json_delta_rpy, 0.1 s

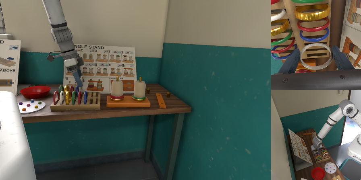R 429 400 94, 27 -15 -95, 47 88 0, 67. Base. Camera 164 -290 302, 64 70 -32, 75 -66 7

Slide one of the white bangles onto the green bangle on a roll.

{"arm": {"position": {"x": 4.1, "y": -4.9, "z": 16.6}, "rotation": {"roll": 2.0, "pitch": 1.9, "yaw": -1.2}, "grip": 0.57}}
